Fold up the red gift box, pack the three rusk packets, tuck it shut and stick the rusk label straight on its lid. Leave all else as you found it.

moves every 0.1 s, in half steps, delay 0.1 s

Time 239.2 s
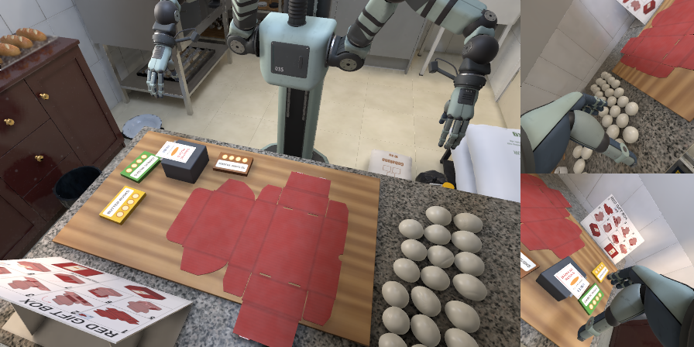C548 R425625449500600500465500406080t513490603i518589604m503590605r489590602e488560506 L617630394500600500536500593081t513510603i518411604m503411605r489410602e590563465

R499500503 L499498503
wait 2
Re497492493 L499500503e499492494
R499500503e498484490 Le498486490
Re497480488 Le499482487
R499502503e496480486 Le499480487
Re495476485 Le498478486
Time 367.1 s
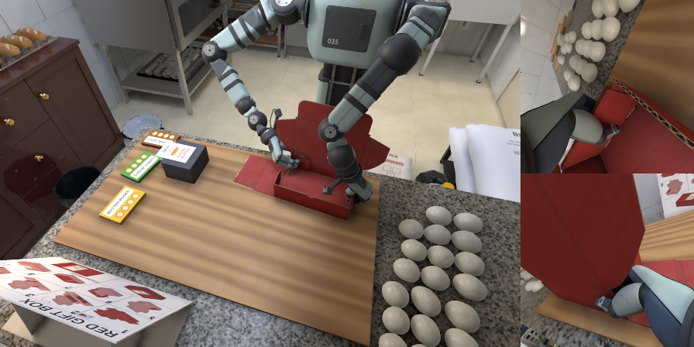C548 R529679419592532478472515405002t512532603i516546603m504548604r490547602e457625502 L567685380491596527409481538003t513469604i517453605m504453604r489453602e579585411

B497510495
B498509495
B498508495
B498507496
Ri499479488 B498507496
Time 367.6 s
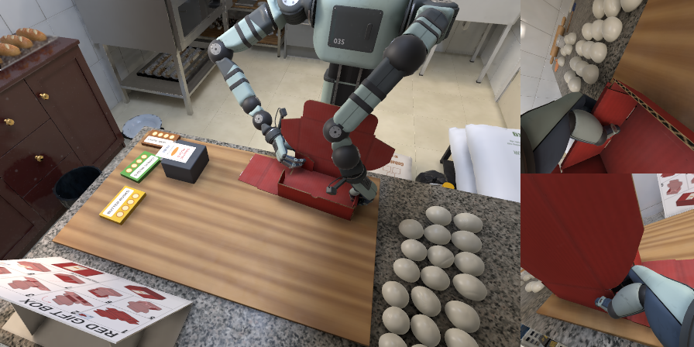C548 R532679419592532476470516406002t513532603i518546603m504548604r489547602e462625504 L570685380492596527410481540003t513469604i517453605m504453604r489453602e582585410

B498506497
B498506497
B498505497
B499504498
Lt505461473r501507497 B499503499
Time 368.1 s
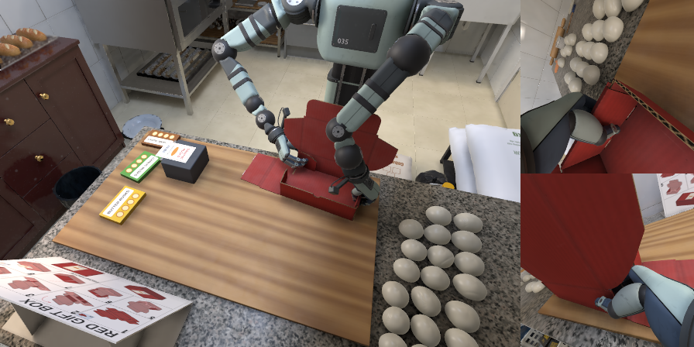C548 R535679420591532475469515406002t513532603i517546603m504548604r489547602e466625505 L571685380492596527411481541003t513469604i517453605m504453604r489453602e585585410

hold
B500501499
hold
hold
hold
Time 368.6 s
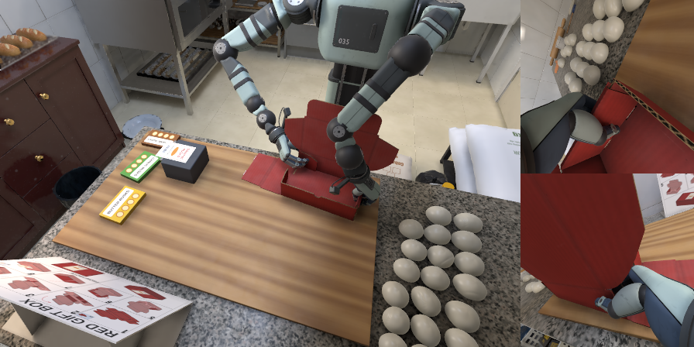C548 R535679420591532475468515406002t513532603i517546603m504548604r489547602e467625506 L572685380492596527411481541003t512469604i517453605m504453604r489454602e585585410

R503498501 L503498501500500500500
hold
R501498502500500500500
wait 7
L503498501500500500500
hold
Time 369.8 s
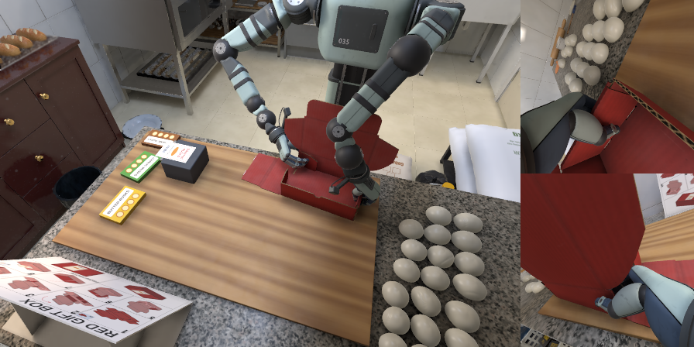C548 R535679420591532474468515406002t513532603i517546603m504548603r489547602e467625506 L572685380493596527411482541003t512469604i517453605m504453604r489454602e585585410

hold
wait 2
R503494501500500500500t504522490i500488495m500493497r500497499 L503502501
R503490501t500502500i500499500m500499500r500499500 L503506501
R503488501t500499500i500501500m500501500r500501500
R499492503500500500500
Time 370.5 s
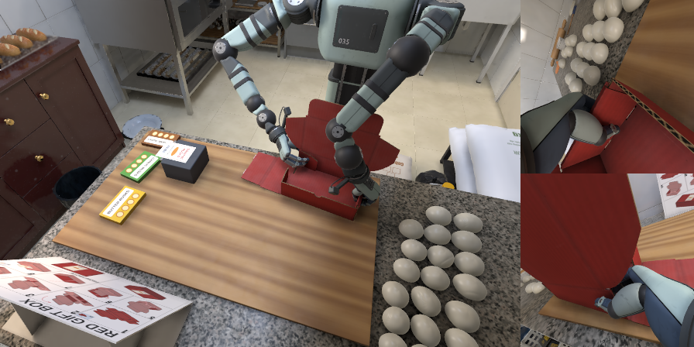C548 R535678420591533474468515406003t513531604i518547604m504548604r489547602e466624506 L572685380493596527411482541003t512469604i517454605m504453604r489454602e585585410

R490498510495506507500t500500499i499501499m500501499r500501500
R477504517490512515500m500501500r500501500
R455506526487516518500t500496499i500504500m500504500r500505500
R436502534487516518500t500490500i500511501m500509501r500510500
R418488533491510514500t500487501i501516501m500513501r500510500 L505500502
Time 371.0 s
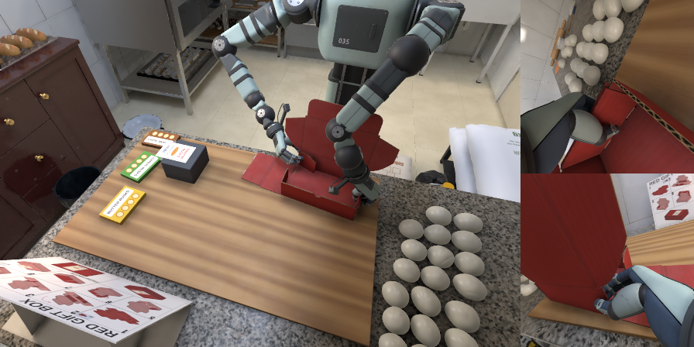C548 R527678424584539464459504409009t512528603i517550604m504551604r489551602e465621514 L572685380493596527411482541003t512469604i517453605m504453604r489454602e585585410

R408472524496502509500t500486501i500516501m500514501r500511500 L511498499501504502500
R417460515493496517500t500487501i500513501m500514501r500512500 L529498491501510502500
R436458511487490532500t500488501i500511501m500513501r500514500 L549498485501514502500
R456456507477484551500t500488500i500511500m500512500r500513500 L542498489505510509500
R470456503469478564500i500507500m500507500 L522498495509504518500
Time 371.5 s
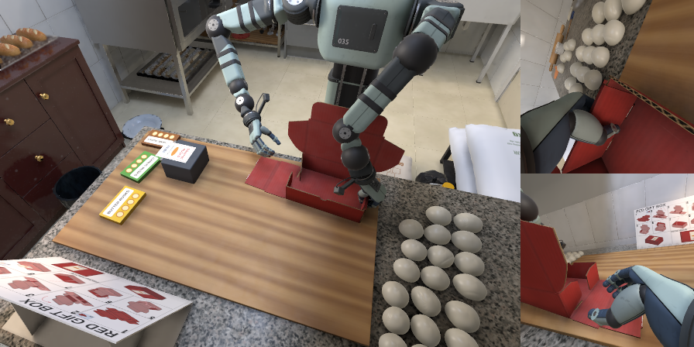C548 R505671429575553461462487409049t512509605i517572606m504571605r489569602e460607523 L578685377494596528414481548003t513469603i517453605m504453604r489455602e591581406

R476460502462474570500i500503500m500503500 L510500497511502521500
R480462501463474572500i500499500 L506500499510500519500
R484470500463476572500 L504500500508500516500
R486480499462472565500 L504500500506500511500
R482500496462460539500e501516488 L503500501504500507500
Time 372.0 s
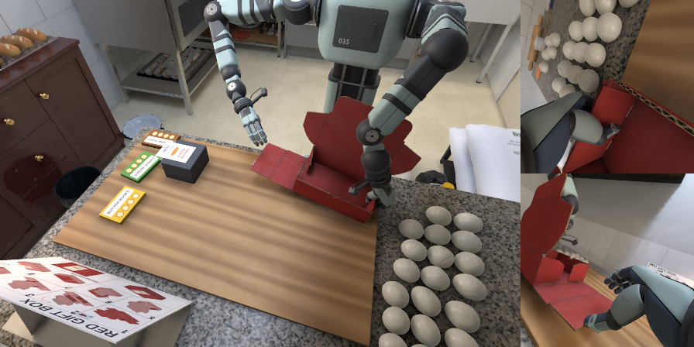C548 R499662428545577454502448415060t512503604i517576605m504576605r489576602e460601527 L580685377480591535419464546003t513469603i517453605m504453604r489455602e600579402

R478522493464448508500
R480542492469446489500
R484550491474450482500 L502500499500500500500
R490552494481454481500
R497532499489472488500
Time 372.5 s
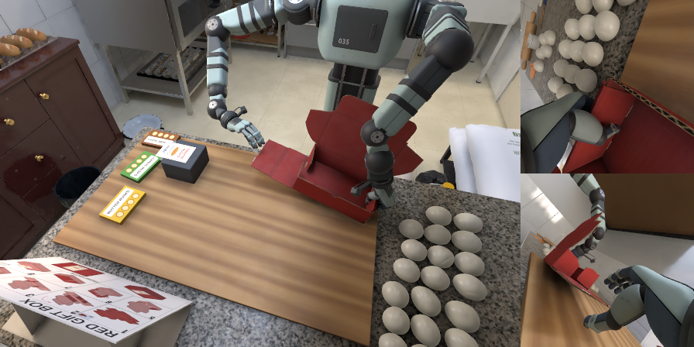C548 R493669426559565451537425446060t512503604i517575605m504576605r489576602e461613515 L580685377478590537420462546003t513469603i517453605m504453604r489455602e602579401

R501512502496490497500
L504498503
hold
hold
hold
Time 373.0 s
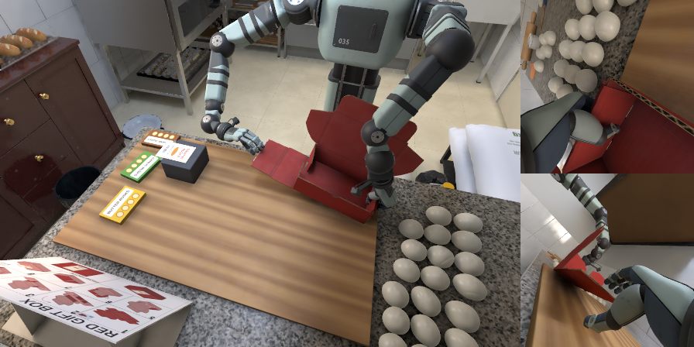C548 R493673426568559456540420454060t512503604i517575605m504576605r489576602e464620509 L580685377478590536420462546003t513469603i517453605m504453604r489455602e602578401

R503496501
L502498504
R503496501
hold
hold
hold
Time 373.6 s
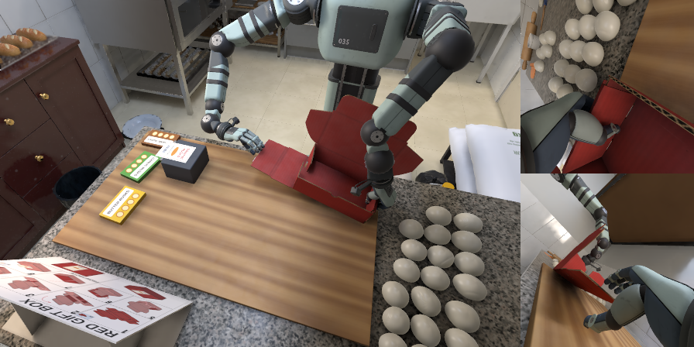C548 R493673426568559456540421454060t512503604i517575605m504576605r489576602e464620509 L580685377478590536420462546003t513469603i517453605m504453604r489455602e602578401

R515494476
R529488453 L503498501500500500500
R544490454500498500500 L503500501499500498500
R548496467 L503500501497500495500
R542496477501498502500e505504484 L499498503494500489500
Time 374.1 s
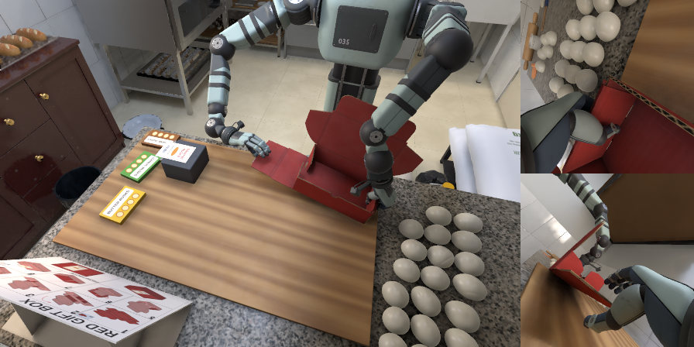C548 R499672418568559457540420455060t512503604i517575605m504576605r489576602e465620503 L580685377479591536419463546003t513469603i517453605m504453604r489455602e601578401

R534494484502496504500 L496498505492500486500t504462474r501505498
R526494486505492504500 L496500505492500484500
R524496485507490505500 L497502504492500484500
R525502482514488509500 L497502504492500486500
R532502479518484513500t501501501 L496504505493500488500
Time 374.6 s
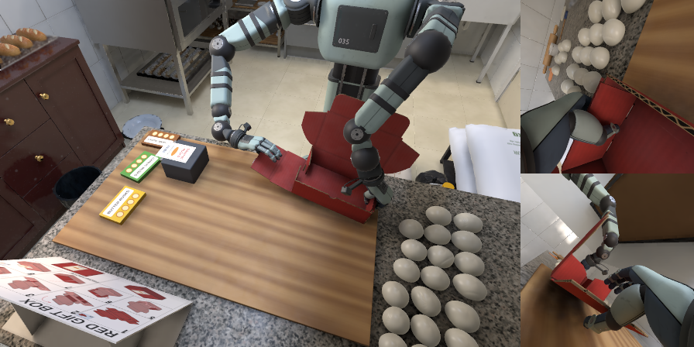C548 R507671413569563464546424454061t512502604i517575605m504576605r489576602e465619498 L579685377492595529415478548003t513468603i517452605m504453604r490454602e593581405

R545482474522482524500 L498504505496500493500
R560460473525482534500
R567458473523484540500t501503500 Lt503463475i498526485m500511494
R569466472522486541500
R566476474519490535500e522454434
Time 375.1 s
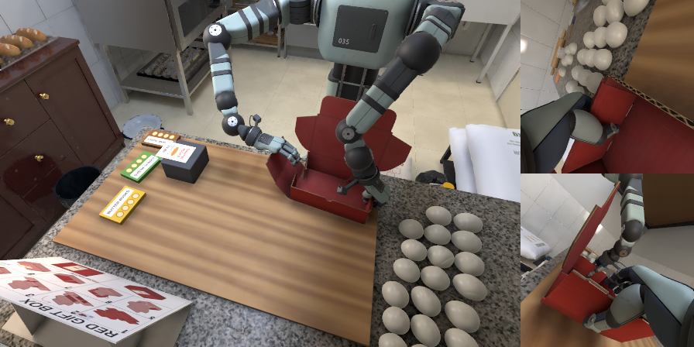C548 R520666407552585489570450449061t513502605i517575605m504576605r489576602e464604485 L579685377497596526414484549003t513468603i518452605m504453604r490455602e589583407

R561482474516492526500e529470435
R554486474515490515500t500503500
R547490473514486506500
R541496476511490503500
R539502479505496504500
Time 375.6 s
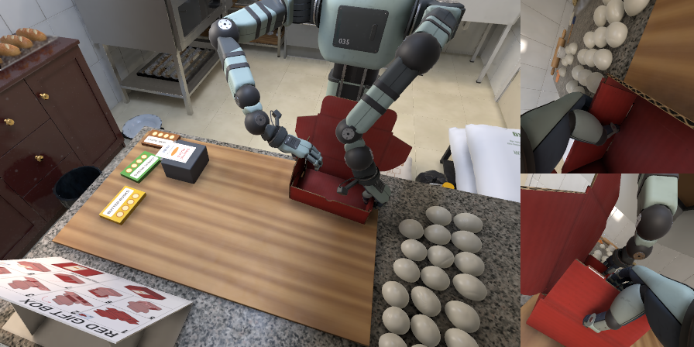C548 R533662400537593507582471451060t514503604i517575605m504576605r489576602e472595468 L579685377497597526414484549003t513468603i518452605m505453604r490455602e588583408

R538512482
R541520483499500503500t499506501
R540530486499500498500t498509501 L497504504
R538536486t498512501
R525548491497500495500t498513501
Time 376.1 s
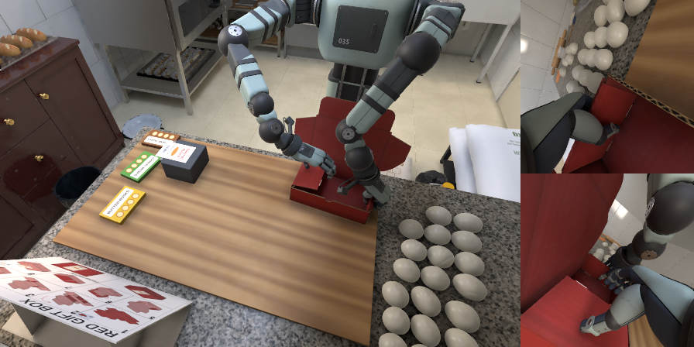C548 R543667395535593509583473452063t515500604i517575605m504576605r489576602e481597458 L579685377497597526414484549003t513468603i518452605m505453604r490455602e588583408

R511560499497502495500t497510500
R500578509498502492500t493512500
R501502497500500500500t490512501i500501500r500501500 L501502497500500500500
R506500499t488510501
R509502491t489503500
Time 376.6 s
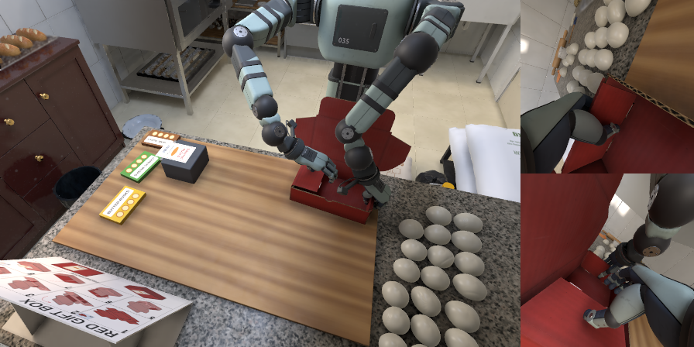C548 R543666392532594509584476452054t514509605i517576605m504576605r489576602e483596456 L579685377498597525414485549003t513468603i518452605m505453604r490455602e588584408

Rt494500500
Rt495498500
Rt497495500
Rt499494500
Rt500492500
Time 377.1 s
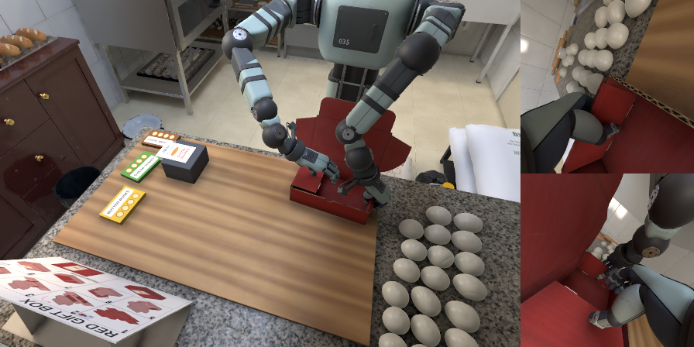C548 R544668392535593507583472452053t508510605i517576605m504576605r489576602e482598457 L579685376497597525414485549003t513468603i518452605m505453604r490455602e588583408

Rt501492499
Rt502491499
Rt502491499
Rt503492499
Rt503492500
